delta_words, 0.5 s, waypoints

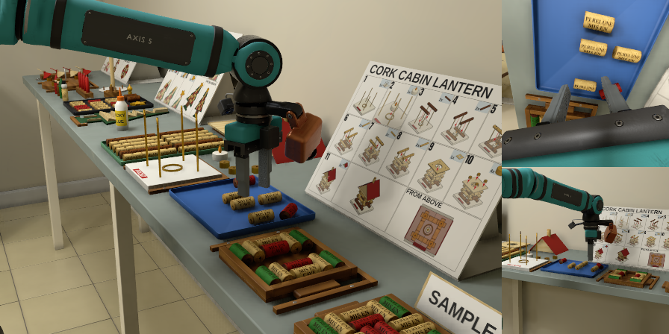R 6 362 1006, 0 100 -1, 62 0 79, 50. Camera 431, 0 31 95, 100 0 0

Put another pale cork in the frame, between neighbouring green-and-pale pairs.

R left 21 down 13 away 47 tipaway 1 cw 24
